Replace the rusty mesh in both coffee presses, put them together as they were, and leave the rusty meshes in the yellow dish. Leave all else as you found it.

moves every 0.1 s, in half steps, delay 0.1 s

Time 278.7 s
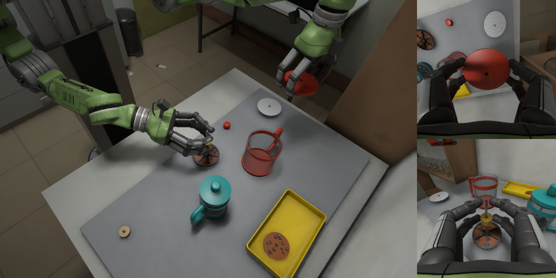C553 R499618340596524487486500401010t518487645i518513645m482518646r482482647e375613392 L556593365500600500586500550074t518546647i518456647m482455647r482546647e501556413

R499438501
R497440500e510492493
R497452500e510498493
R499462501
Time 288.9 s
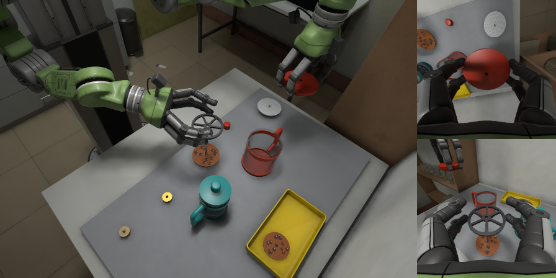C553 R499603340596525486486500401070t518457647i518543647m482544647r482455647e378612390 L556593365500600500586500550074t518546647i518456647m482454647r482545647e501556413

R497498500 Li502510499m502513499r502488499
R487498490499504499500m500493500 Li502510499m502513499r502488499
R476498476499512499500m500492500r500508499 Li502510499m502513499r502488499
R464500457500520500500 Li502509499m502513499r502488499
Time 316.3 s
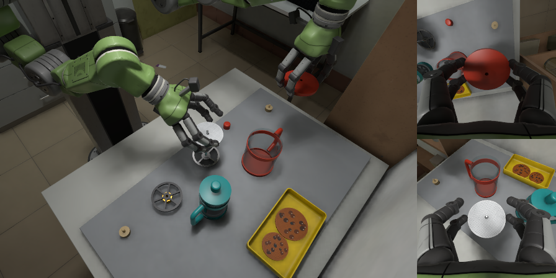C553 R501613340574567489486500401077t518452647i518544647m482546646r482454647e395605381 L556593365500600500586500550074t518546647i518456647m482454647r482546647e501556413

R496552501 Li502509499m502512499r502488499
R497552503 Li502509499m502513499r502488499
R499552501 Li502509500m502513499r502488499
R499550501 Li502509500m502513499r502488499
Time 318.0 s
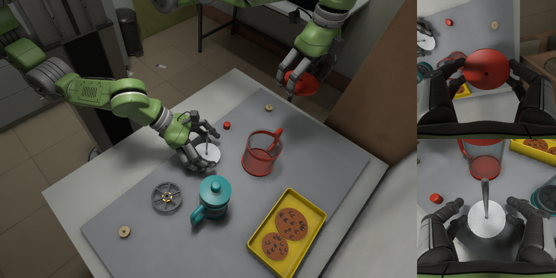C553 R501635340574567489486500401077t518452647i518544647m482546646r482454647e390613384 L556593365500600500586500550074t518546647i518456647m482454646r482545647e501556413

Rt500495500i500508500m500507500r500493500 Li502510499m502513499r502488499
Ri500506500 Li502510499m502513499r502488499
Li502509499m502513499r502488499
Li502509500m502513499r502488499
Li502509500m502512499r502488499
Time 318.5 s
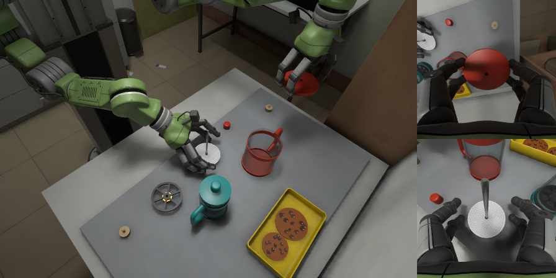C553 R501635340574567489486500401091t518447647i518553647m482553646r482447647e390613384 L556593365500600500586500550074t518546647i518456647m482454646r482545647e501556413

Li502509500m502513499r502488499
Li502509499m502513499r502489499
Li502510499m502513499r502489499
Li502510499m502513499r502488499
Li502509500m502513499r502488500
R499492501t500501500i500499500 Li502509500m502512499r502488500
R496478501501500499500 Li502509500m502512499r502488500
R486472503499500490500 Li502509499m502512499r502488499
R470478507496502476500 Li502509499m502513499r502488499
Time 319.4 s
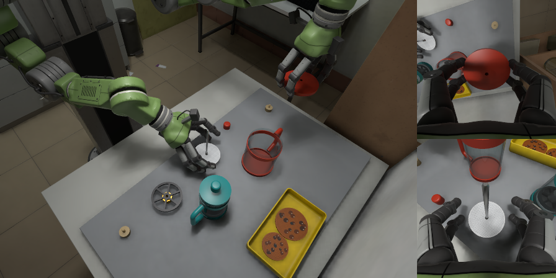C553 R501632340575566490486500401089t518447647i518553647m482553646r482447647e388613384 L556593365500600500586500550074t518546647i518456647m482454646r482545647e501556413

R455484510495504463500 Li502509499m502513499r502488499
R442484512494504453500 Li502509499m502513499r502488499
R435486504492508452500 Li502509500m502513499r502488499
R438488490491512456500 Li502509500m502513499r502488499
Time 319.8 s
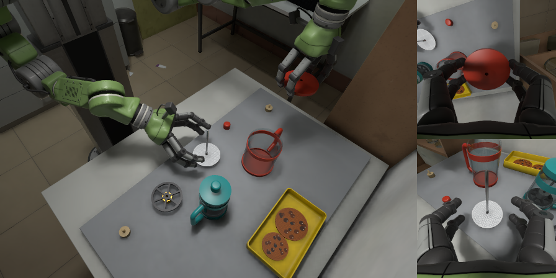C553 R491628342590542485483500401089t518447647i518552647m482553646r482447647e370619396 L556593365500600500586500550074t518546647i518456647m482454646r482545647e501556413

R447492468492518469500 Li502509500m502513499r502488499
R460498444496524484500 Li502510499m502513499r502489499
R467500432499528496500 Li502510499m502513499r502489499
R469500427500530500500 Li502509499m502513499r502488499
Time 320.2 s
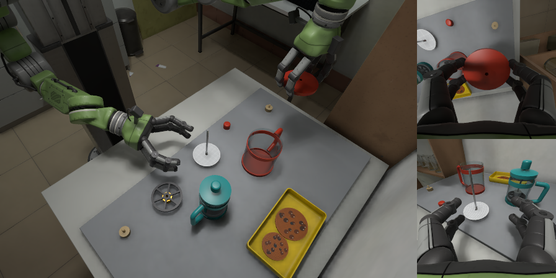C553 R481626335593524472471500404089t518447647i518552647m482553646r482447647e364621401 L556593365500600500586500550074t518546647i518456647m482454646r482545647e501556413

R467500426500530500500 Li502509500m502512499r502488500
R467500426500530500500 Li502509500m502512499r502488500
R471500436500526500500 Li502509500m502512499r502488500
R480500453500520500500 Li502509499m502513499r502488499
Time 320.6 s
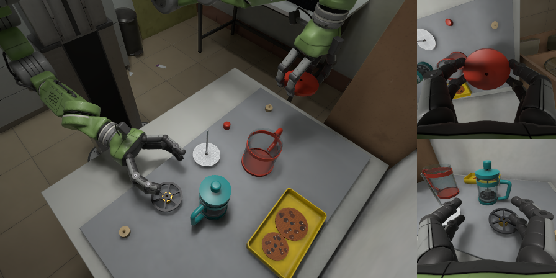C553 R474626316584524451449500414089t518448647i518552647m482553646r482447647e367620400 L556593365500600500586500550074t518546647i518456647m482454646r482545647e501556413

R488500473500512500500 Li502509499m502513499r502488499
R493498490 Li502509499m502513499r502488499
R496498499499502501500 Li502509500m502513499r502488499
Li502509500m502513499r502488499
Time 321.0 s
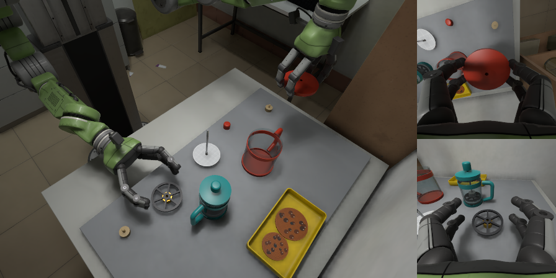C553 R472627310580524445444501417089t518448647i518552647m482553646r482447647e367620400 L556593365500600500586500550074t518546647i518456647m482454646r482545647e501556413

Li502509500m502513499r502488499
R500504500t500502500i500497500m500496500r500504500 Li502510499m502513499r502489499
R503512497t500509500i500487500m500486500r500514500 Li502510499m502513499r502489499
R506518494t500503500i500496500m500495500r500505500 Li502509499m502513499r502488499
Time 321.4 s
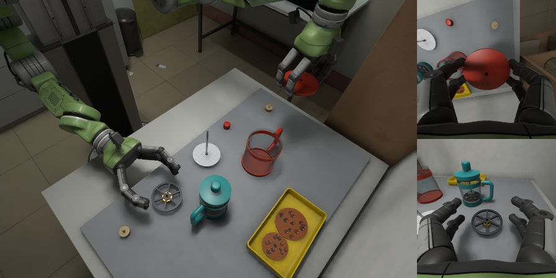C553 R472627310580524445443500418088t518448647i518552647m482552646r482448647e367620399 L556593365500600500586500550074t518546647i518456647m482454646r482545647e501556413

R506522494t500499500i500502500m500503500r500497500 Li502509500m502512499r502488500
R506524494m500507500r500493500 Li502509500m502512499r502488500
R506518497 Li502509500m502512499r502488500
R501512499 Li502509499m502513499r502488499
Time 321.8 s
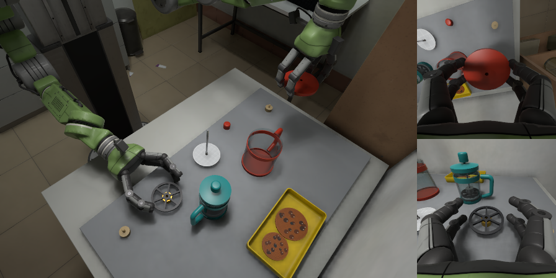C553 R473632309580525445443500418083t518450647i518549647m482549647r482451647e369621398 L556593365500600500586500550074t518546647i518456647m482454646r482546647e501556413

Li502509499m502513499r502488499
Ri500501500 Li502509499m502513499r502488499
Li502509500m502513499r502488499
Li502509500m502513499r502488499
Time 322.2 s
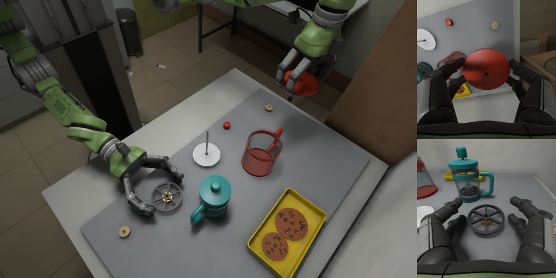C553 R474634308580524445443500418085t518450647i518551647m482551647r482449647e369622398 L556593365500600500586500550074t518546647i518456647m482454646r482545647e501556413

Li502509500m502513499r502488499
Li502510499m502513499r502489499
R501498501 Li502510499m502513499r502489499
Li502509499m501513499r502488499
Li501509500m501512499r501488499
Li501509500m501512499r501488499
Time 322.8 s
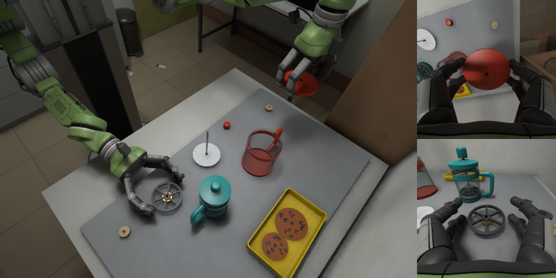C553 R474633308580525445443500418085t518450647i518551647m482551647r482449647e369622398 L556593365500600500586500550074t518546647i518456647m482454646r482545646e501556413

Li501509500m501512500r501488500
Rt500503500i500498500m500497500r500503500 Lt500493500i501509499m501513499r501489499
Rt500505500i500496500m500495500r500505500 Li501510499m501513499r501489499
R500498500m500495500 Li501510499m501513499r501488499
Ri500495500m500495500r500505500 Li501509500m501513500r501488500
Ri500495500m500496500r500504500 Li501509500m501512500r501488500
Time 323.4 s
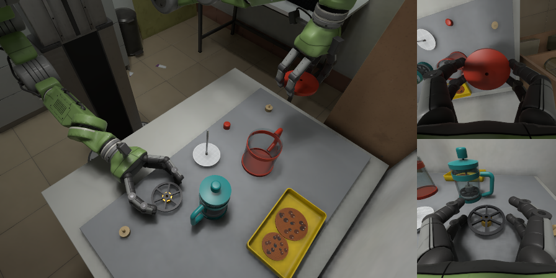C553 R474633308580524445443500418077t518454647i518547647m482546646r482454647e370622397 L556593365500600500586500550074t518546647i518456647m482455646r482546646e501556413

Rt500501500 Li501509500m501512500r501488500
Rt500502500m500499500r500501500 Li502509499m502513499r502488499
Rt500499500i500498500m500497500r500503500 Li502510499m502513499r502488499
Rt500501500i500495500m500493500r500506500 Li502510499m502513499r502488499
Li502509500m502513499r502489499
